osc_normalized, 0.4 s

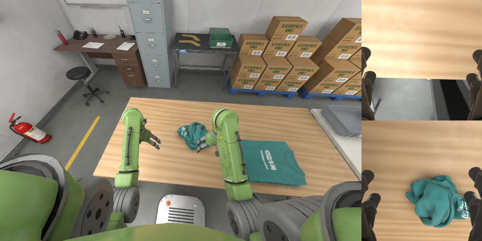R 379 -131 1034, 0 0 -100, -3 100 0, 123, tips 18 -70 147, 18 69 148, -18 69 148, -18 -69 148. L 395 233 987, 0 0 -100, 0 -100 0, 126, tips 18 74 147, 18 -74 147, -18 -74 147, -18 74 147. Base. Head 5 53. Camera 105 6 1638, 59 5 -80, 9 -100 0

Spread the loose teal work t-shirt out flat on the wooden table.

[0.251, 0.072, -0.081, -0.003, 0.001, 0.150, -0.86, 0.000, 0.031, -0.003, 0.000, -0.025, -0.001, 0.000, -0.025, -0.001, 0.000, 0.025, -0.001, 0.003, 0.000, -0.001, 0.000, 0.000, 0.000, -1.00, 0.000, 0.000, 0.000, 0.000, 0.000, 0.000, 0.000, 0.000, 0.000, 0.000, 0.000, 0.000, 0.000, 0.000, 0.000, 0.000, 0.000]
